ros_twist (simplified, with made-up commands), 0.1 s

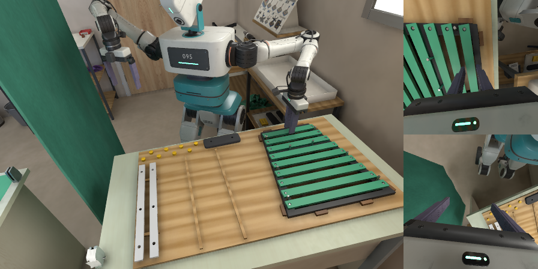R 311 -250 266, 0 0 -100, 0 100 0, 128. L 142 474 53, 0 0 -100, -82 -57 0, 34. Base. Camera 1015 508 724, -67 -38 -64, -41 91 -10

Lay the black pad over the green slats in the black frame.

right_twist: {linear: {x: 0.000, y: 0.000, z: 0.000}, angular: {x: 0.00, y: 0.00, z: 0.00}}
right_gripper: {position: 0.128}
left_twist: {linear: {x: 0.091, y: -0.040, z: 0.171}, angular: {x: 0.00, y: 0.00, z: 0.00}}
left_gripper: {position: 0.062}
cmd_vel: {linear: {x: 0.000, y: 0.000}, angular: {z: 0.00}}
